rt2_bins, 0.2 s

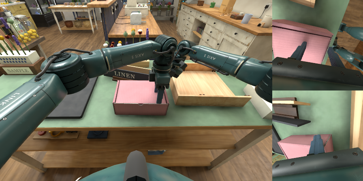R 610 -120 71, 10 42 -90, 0 -90 -43, 0. L 475 -94 98, -11 0 -99, -99 2 11, 65. Base. Head 0 42. Camera 112 0 456, 74 0 -67, 0 -100 0

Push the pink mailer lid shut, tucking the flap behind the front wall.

0 128 128 128 128 128 128 255 128 128 128 128 132 128 103 128 128 128 128 128
